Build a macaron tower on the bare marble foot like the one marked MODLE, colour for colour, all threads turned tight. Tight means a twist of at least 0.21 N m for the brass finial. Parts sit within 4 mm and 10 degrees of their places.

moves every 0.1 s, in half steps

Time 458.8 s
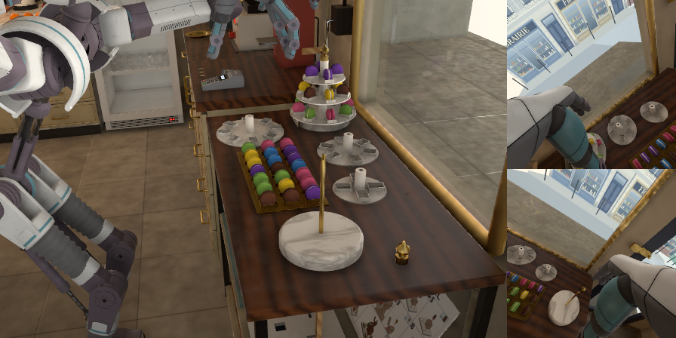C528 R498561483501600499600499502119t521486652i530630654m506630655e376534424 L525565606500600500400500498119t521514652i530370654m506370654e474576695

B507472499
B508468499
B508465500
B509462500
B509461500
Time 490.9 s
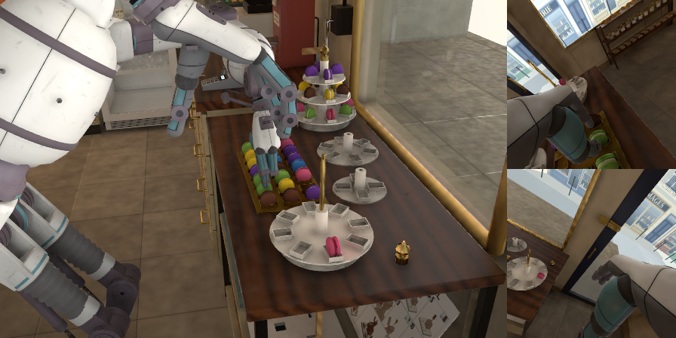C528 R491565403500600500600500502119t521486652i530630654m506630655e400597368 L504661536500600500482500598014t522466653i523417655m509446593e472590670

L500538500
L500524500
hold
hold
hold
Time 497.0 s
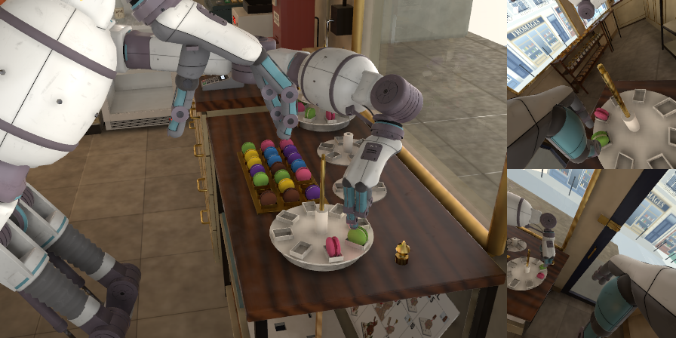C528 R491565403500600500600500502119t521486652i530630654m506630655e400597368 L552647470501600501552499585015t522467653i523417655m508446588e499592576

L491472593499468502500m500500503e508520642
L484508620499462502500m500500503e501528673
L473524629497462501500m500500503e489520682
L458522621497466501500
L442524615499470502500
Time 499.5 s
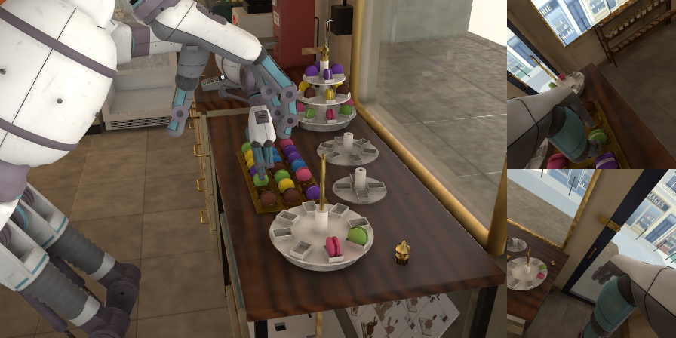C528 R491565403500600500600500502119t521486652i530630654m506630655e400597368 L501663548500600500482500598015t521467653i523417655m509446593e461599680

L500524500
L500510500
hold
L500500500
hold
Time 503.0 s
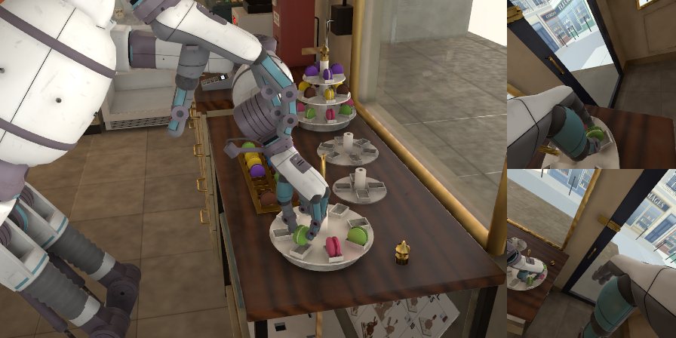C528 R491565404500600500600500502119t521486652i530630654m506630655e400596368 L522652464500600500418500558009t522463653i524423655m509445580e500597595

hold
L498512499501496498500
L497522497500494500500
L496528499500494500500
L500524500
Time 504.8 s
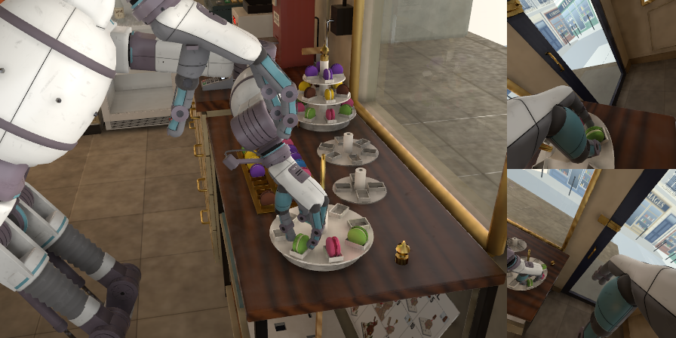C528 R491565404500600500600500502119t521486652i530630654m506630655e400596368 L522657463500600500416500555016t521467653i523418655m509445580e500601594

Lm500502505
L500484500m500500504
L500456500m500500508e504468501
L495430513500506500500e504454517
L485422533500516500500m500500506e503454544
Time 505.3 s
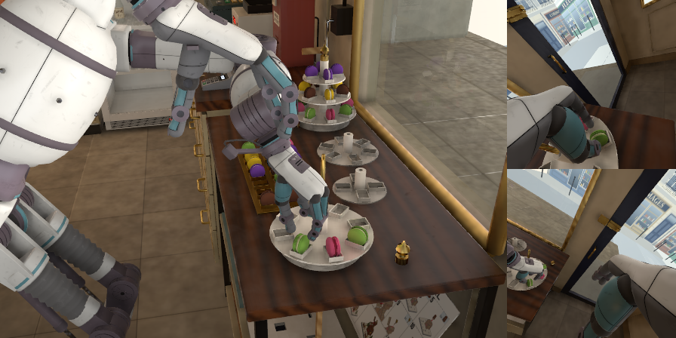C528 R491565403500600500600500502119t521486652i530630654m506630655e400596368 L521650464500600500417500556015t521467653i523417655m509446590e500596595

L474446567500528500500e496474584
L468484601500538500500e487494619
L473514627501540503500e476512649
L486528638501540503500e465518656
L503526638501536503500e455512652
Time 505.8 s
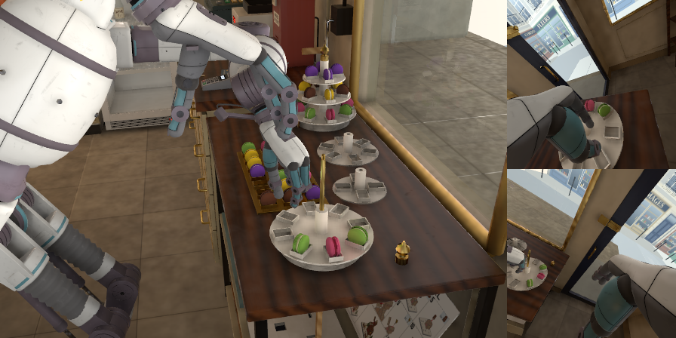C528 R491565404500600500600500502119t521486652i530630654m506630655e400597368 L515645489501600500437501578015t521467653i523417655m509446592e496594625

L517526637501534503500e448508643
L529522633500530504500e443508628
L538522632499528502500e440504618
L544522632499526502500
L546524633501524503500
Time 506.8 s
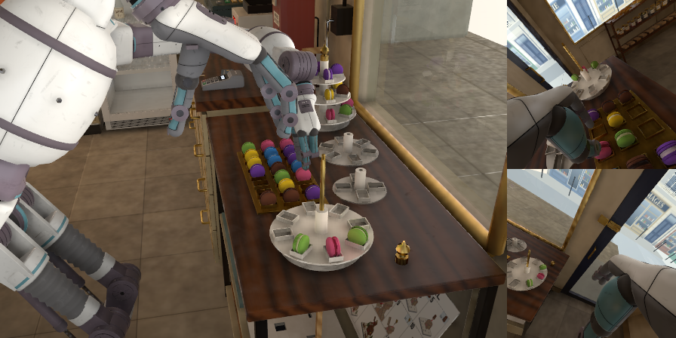C528 R491565404500600500600500502119t521486652i530630654m506630655e400597368 L530656551501600499479501598015t521467653i523417655m509446592e468599672

L505506521
L502502505
hold
hold
L500518500
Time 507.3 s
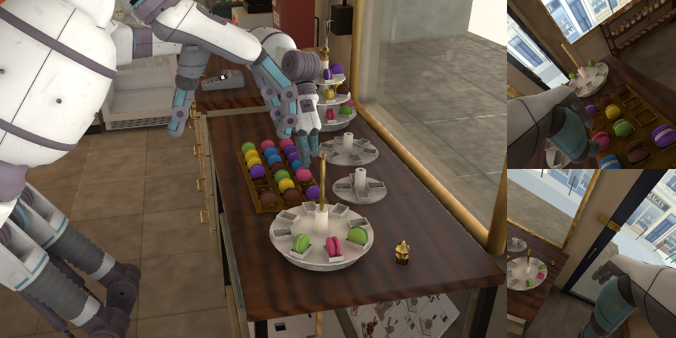C528 R491565403500600500600500502119t521486652i530630654m506630655e400597368 L531657553500600500482500598015t521467653i523417655m509446592e468600673

L500534500
L500546500
L501538498
L501524498
L500508500
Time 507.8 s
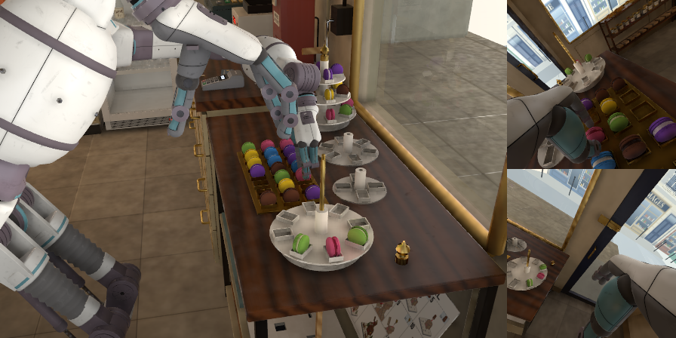C528 R491565404500600500600500502119t521486652i530630654m506630655e400597368 L531666553500600500482500598015t521467653i523417655m509446592e467604672

hold
hold
hold
Lt500499500i500502500
Lt500495500i501506500
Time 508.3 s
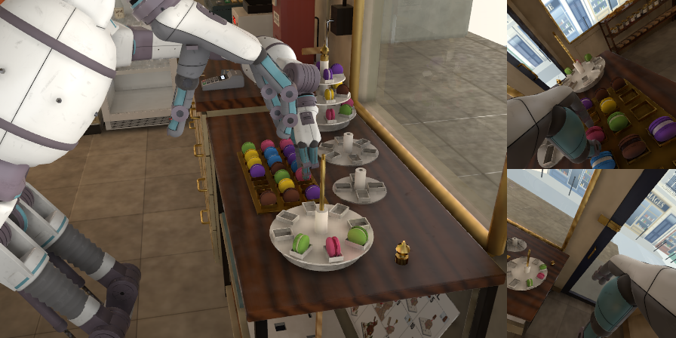C528 R491565404500600500600500502119t521486652i530630654m506630655e400597368 L531666553500600500482500598015t521467653i523418655m509446592e467604673

Lt500494500i501507500
Lt500495500i501507500
Lt500498499i500503499
Lt501495498i501506498m500500498
Lt501494498i501506498m500501496
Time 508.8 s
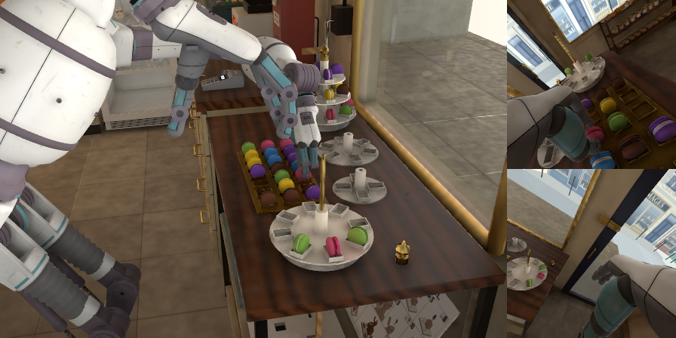C528 R491565403500600500600500502119t521486652i530630654m506630655e400597368 L531666553500600500482500598009t521463653i524423655m509446591e467604673

L500498500t501493498i501507498
L500496500m500500496e503492499
L500478500m500500496e504482500
L501456498t501494499m500500496
L506436485m500500496
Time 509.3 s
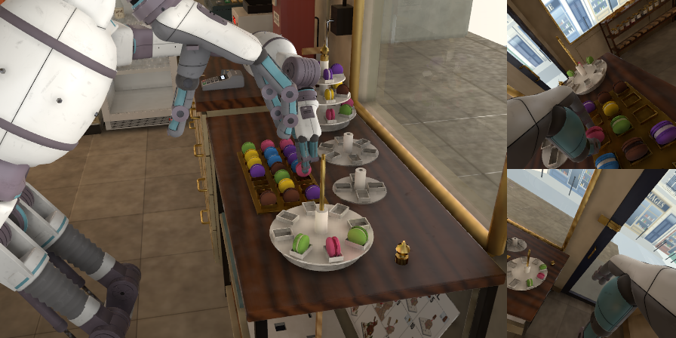C528 R491565404500600500600500502119t521486652i530630654m506630655e400596368 L531660553500600500482500598008t521463653i524423655m509446585e468601673

L512428464
L524442432500502500500m500499497e548476448
L533470401e565484420
L540492383e571492403
L542498379e568498395
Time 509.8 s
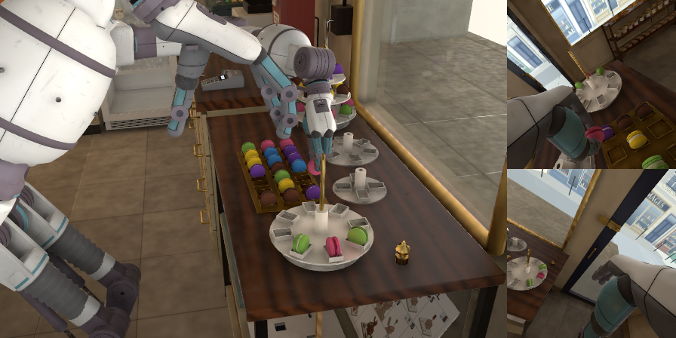C528 R491565403500600500600500502119t521486652i530630654m506630655e400596368 L539650532500600500483500599009t521463653i524424655m509445581e480597658

L541498381e559500394
L541496381e554496390
L541498381e550496386
L542498379e544498384
L541502385e537502386
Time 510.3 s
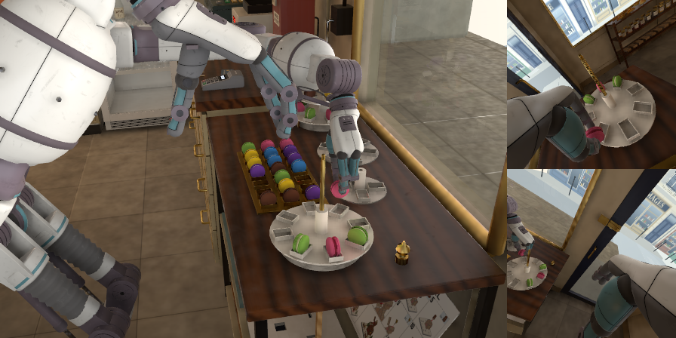C528 R491565404500600500600500502119t521486652i530630654m506630655e400596368 L550650502499600500483500599009t521463653i524424655m509445581e494596630

L538504395e528504393
L531506413e519504411
L522508436e513502432
L512508464
L505504487
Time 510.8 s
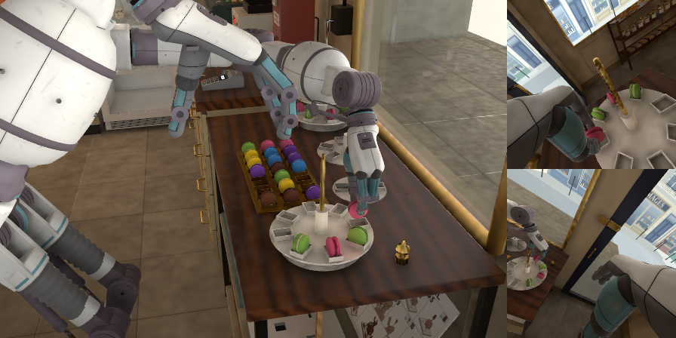C528 R491565403500600500600500502119t521486652i530630654m506630655e400596368 L555651485500600500483500599009t521463653i524424655m509445581e499596609

hold
hold
hold
L503514499500498500500
L504526500500496500500
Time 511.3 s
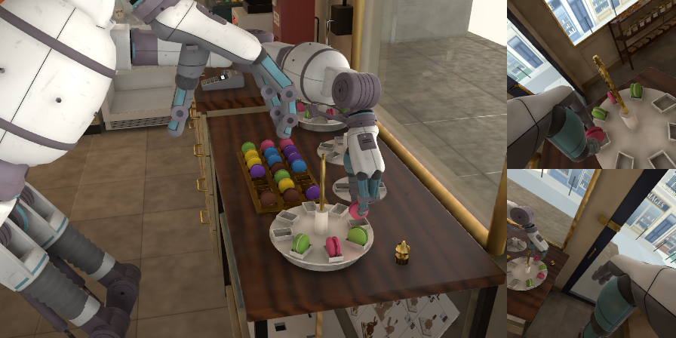C528 R491565403500600500600500502119t521486652i530630654m506630655e400596368 L556653485500600500482500598009t521463653i524424655m509445581e499597609

L504534500500496500500
L502526501
L500516500
hold
hold
hold
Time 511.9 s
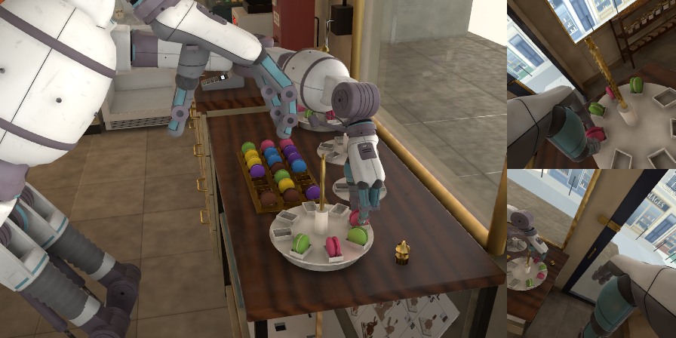C528 R491565403500600500600500502119t521486652i530630654m506630655e400596368 L556657485500600500481500598009t521463653i524424655m509445581e498600609

hold
Lt500497499i500503499
Lt501500500i500501500
Lt500501500i500499500
hold
Lt500501500i500499500
Lt500501500i500499500
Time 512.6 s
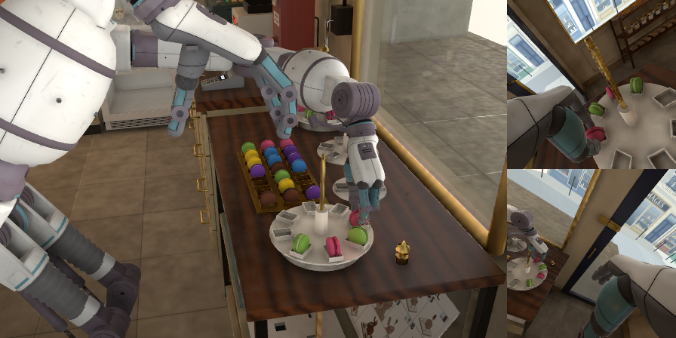C528 R491565403500600500600500502119t521486652i530630654m506630655e400596368 L556657485500600500481500598011t521465653i523422655m509445581e498600609

Lt500504500i500497500
Lt500503500
Lt500501500i499497500m500500503
Lt500499500m500500507
L500486500m499499506
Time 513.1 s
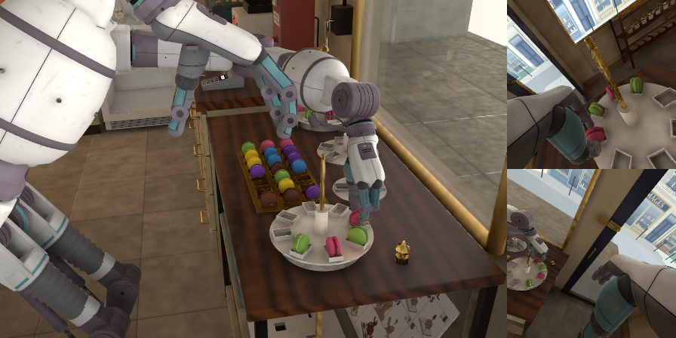C528 R491565404500600500600500502119t521486652i530630654m506630655e400596368 L556657485500600500481500598016t521468653i523418655m509446584e498600609

L500460500t500499500m499499505
L496434509m500500503e502460511
L489418524m500500503e501452526
L480432552m500500503e493462557
L465470587e482488592
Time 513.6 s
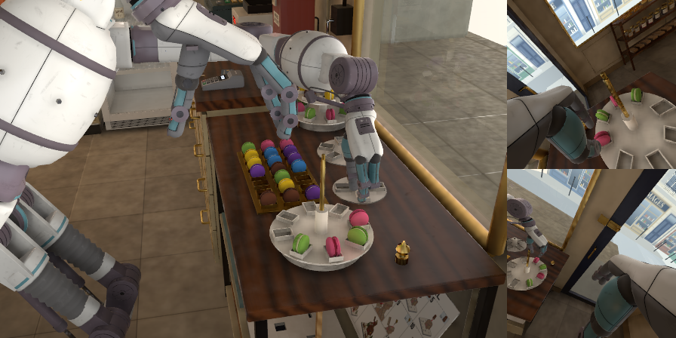C528 R491565403500600500600500502119t521486652i530630654m506630655e400597368 L554643489501600500481500598015t521467653i523417655m509445591e498592615

L455504613m500500502e471504617
L451516623499502502500m500501501e461512624
L451520623e454514622
L451520623e450512616
L450518620e446508610
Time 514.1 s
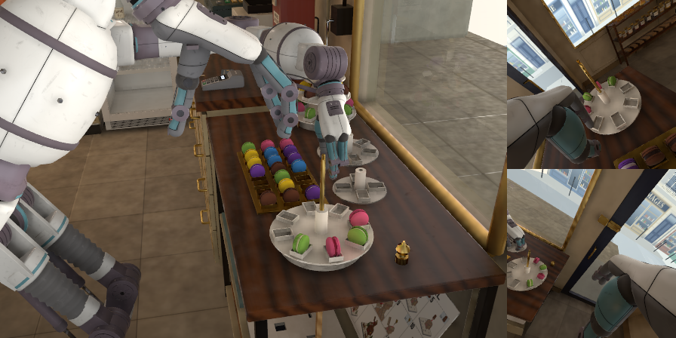C528 R491565404500600500600500502119t521486652i530630654m506630655e400597368 L542645519501600499481501598015t521467653i523418655m509446593e488593645

L450520620e437510609
L450518620e433508603
L451518623501502503500e425512602
L451520623e421510596
L452518621e415504594
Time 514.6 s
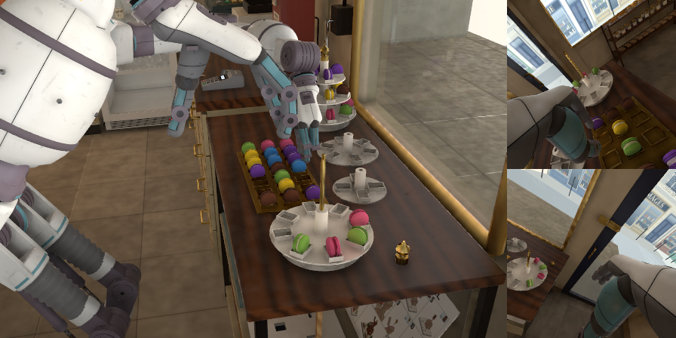C528 R491565404500600500600500502119t521486652i530630654m506630655e400597368 L529649549501600500482501598015t521467653i523418655m509446593e470596672

L450520620e411502588
L450520620e406502584
L452518621e399500581
L452518621e397496574
L453518617e399496564
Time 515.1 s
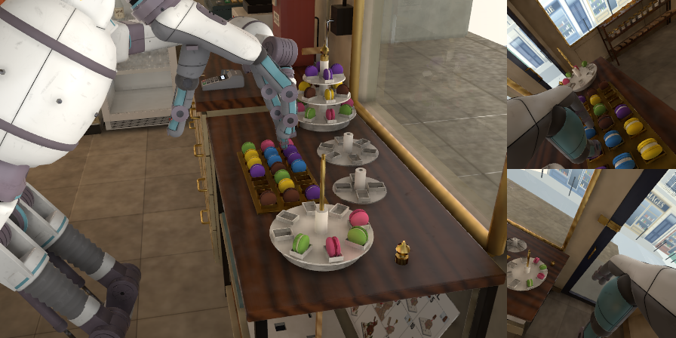C528 R491565404500600500600500502119t521486652i530630654m506630655e400597368 L517653579501600500482500598015t521467653i523418655m509446593e445596693

L454520609501502503500e404494556
L463520593
L472516568
L484510543
hold
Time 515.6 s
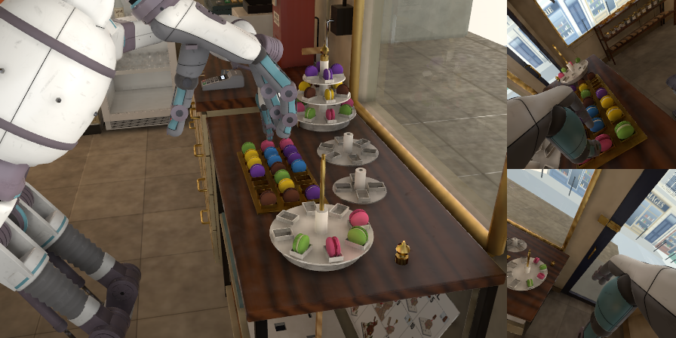C528 R490565404500600500600500502119t521486652i530630654m506630655e400597368 L508657599500600500483500598015t521467653i523418655m509446593e426595703

hold
hold
hold
L499516502
L499532502
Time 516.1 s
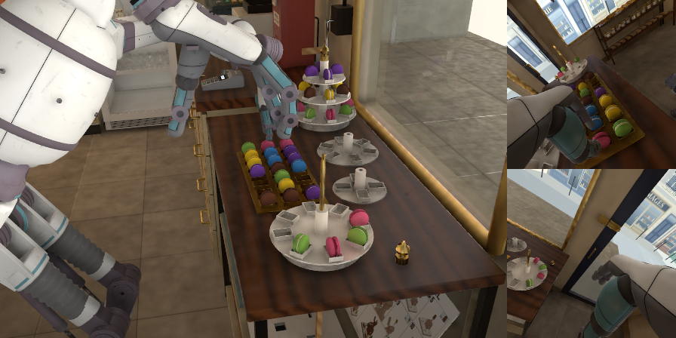C528 R491565403500600500600500502119t521486652i530630654m506630655e400596368 L508657600500600500483500599015t521467653i523418655m509446593e426595703

L499542502
L500536500
L500524500
hold
hold
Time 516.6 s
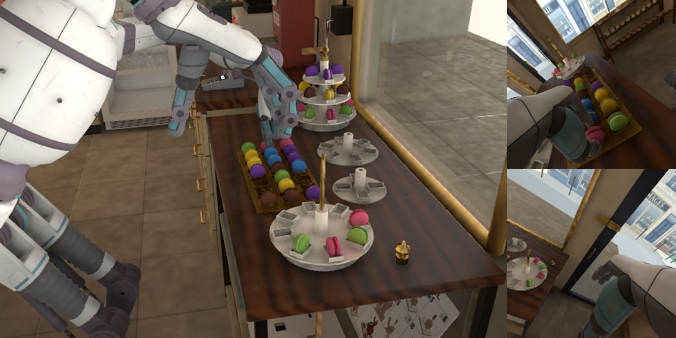C528 R491565404500600500600500502119t521486652i530630654m506630655e400597368 L508665600500600500483500599015t521467653i523418655m509446593e426597702

hold
Lt500496500i501505500
Lt500495500i501506500
Lt500495500i501506500
Lt500499500i500502500
Lt500496499i500505499m500500499
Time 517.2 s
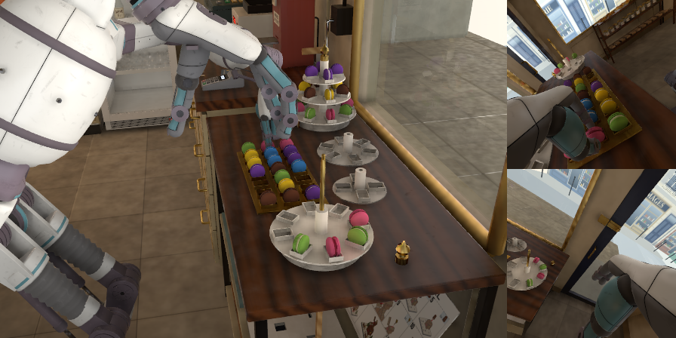C528 R491565403500600500600500502119t521486652i530630654m506630655e400597368 L508665600500600500483500599009t521464654i523422656m509446592e426597702

Lt501494498i501507498m500501496
hold
L500498500t500493499i501508498m500500496
L500482500t500493499m500500496
L500454500m500500496e496480505
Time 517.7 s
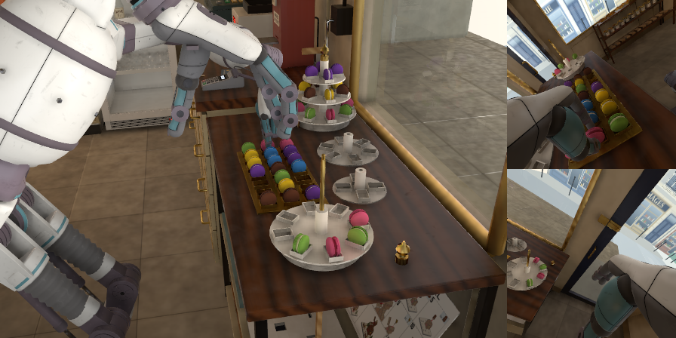C528 R491565404500600500600500502119t521486652i530630654m506630655e400597368 L508663600500600500483500599008t521463653i523423655m509446586e426597702

L501432487
L501420464i501507498m500500496
L502434428
L504462393e576496464
L505490369t501493498m500498498e597504447
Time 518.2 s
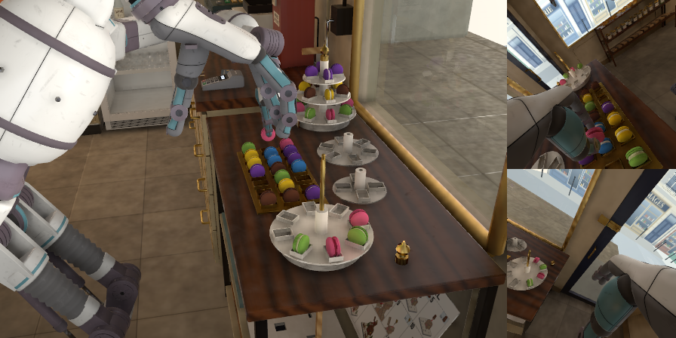C528 R490565404500600500600500502119t521486652i530630654m506630655e400596368 L508649584500600500483500599008t521463654i524424655m509446582e435594699

L506500361e603508438
L504502360e601512431
L504502360e603508421
L503502362e598506415
L505502363e594506410
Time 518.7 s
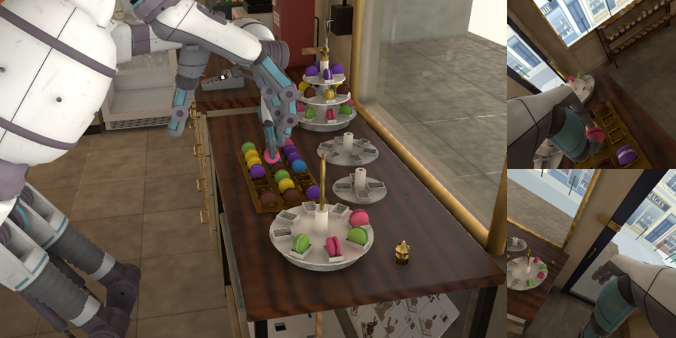C528 R491565404500600500600500502119t521486652i530630654m506630655e400596368 L510649549499600501483499599009t521463653i524424655m509444580e461595680

L506500361e591506402
L506502361e587506396
L504502360e580506389
L506502361e574504385
L506502361e568506378
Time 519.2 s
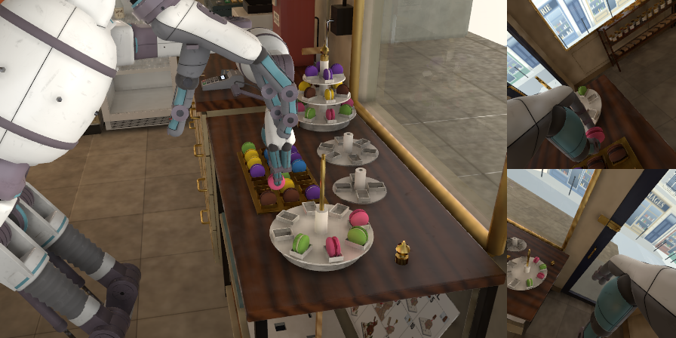C528 R491565404500600500600500502119t521486652i530630654m506630655e400596368 L511649514499600501483499599009t521463653i524424655m509444580e483596653

L506504361e560506375
L504506365e551506376
L506506372e542502383
L504508393e530506398
L503508418e519508422
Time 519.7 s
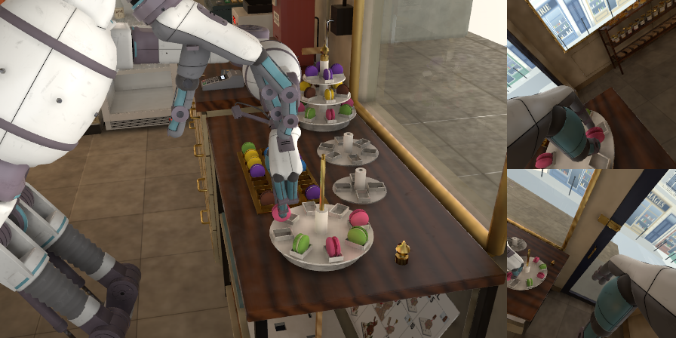C528 R491565403500600500600500502119t521486652i530630654m506630655e400596368 L513651482499600501483499599009t521463653i524424655m509444580e496597623

L504508450e510508452
L503504480e504502484
hold
hold
hold
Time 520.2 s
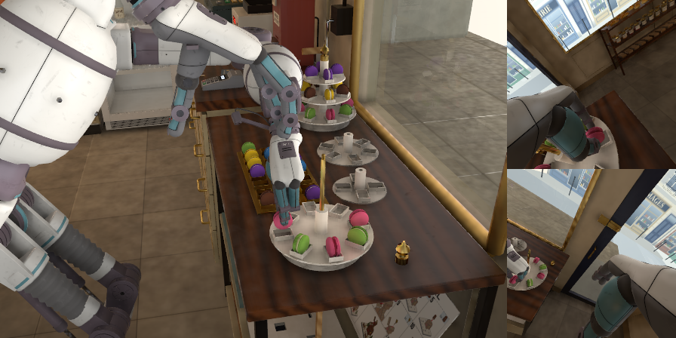C528 R491565404500600500600500502119t521486652i530630654m506630655e400597368 L513651478500600500483500599009t521463653i524424655m509444580e497597617

L501512498500498500500
L501522496500496500500
L499528497500496500500
L500522500
L500514500
